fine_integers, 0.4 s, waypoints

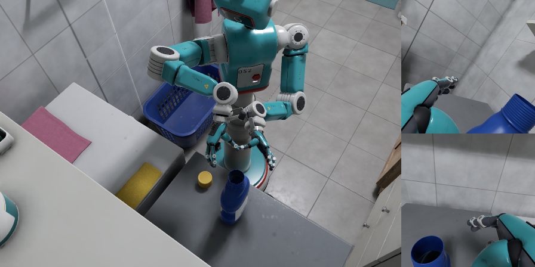R 444 -165 299, 64 29 -71, 42 -91 0, 63, tips 10 -8 81, 15 70 82, 5 70 82, -6 27 44, -14 26 40. L 431 -84 228, 71 -70 -3, -70 -71 0, 63, tips 10 24 69, 14 -89 70, 3 -88 71, -8 -88 68, -20 -82 55. Camera 843 -252 1085, -52 4 -85, 16 98 -6
44441,-16495,29931,-26962,-5926,-11219,6340,1006,-773,8097,1536,7002,8194,450,6967,8247,-616,2685,4368,-1429,2583,3961,43100,-8417,22782,17962,-7368,17359,6340,993,2438,6944,1357,-8880,7038,255,-8818,7083,-839,-8790,6842,-2017,-8232,5528

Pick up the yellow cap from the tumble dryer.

40918,-30174,29435,-26975,-4610,-9124,6340,1006,-824,8096,1531,7019,8224,454,6955,8248,-618,2701,4337,-1422,2584,3969,43096,-8435,22786,17962,-7372,17362,6340,996,2441,6939,1380,-8909,6922,260,-8829,7077,-835,-8792,6837,-2064,-8339,5481
